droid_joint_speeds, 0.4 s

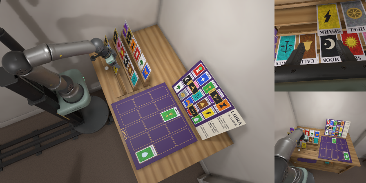R joints -41 -17 -35 131 -19 42 20, 410 -9 978, 38 -2 -93, 4 100 0, 72. Torso joints 391. Camera 301 -595 1860, 16 35 -92, 91 -41 0

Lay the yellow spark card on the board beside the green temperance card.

[0.03, 0.08, 0.14, 0.22, -0.06, -0.25, 0.22, 0.34, 0.000]
